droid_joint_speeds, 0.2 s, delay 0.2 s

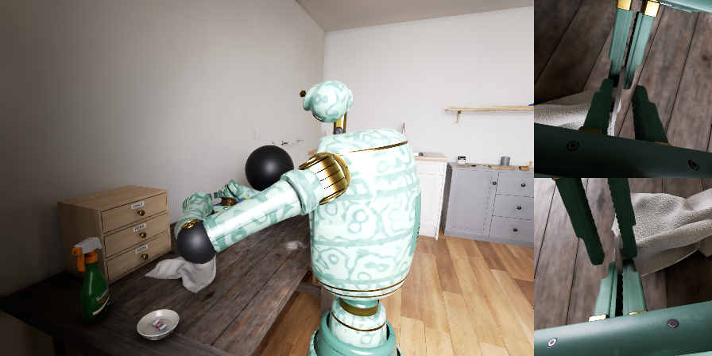R joints 51 5 -37 79 105 -106 -23, 501 54 110, -18 72 -67, 98 20 -5, 3. L joints 69 45 -72 106 106 -62 -11, 492 78 122, 10 -67 -74, -98 -19 4, 22. Torso joints 278. Base. Camera -95 922 539, 42 -89 -19, -91 -42 0

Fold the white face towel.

[0.00, 0.00, 0.00, 0.00, 0.00, 0.00, 0.00, 0.96, 0.11, 0.15, 0.08, 0.08, 0.29, -0.13, -0.01, 0.76, 0.000, 0.000, 0.000, 0.00]
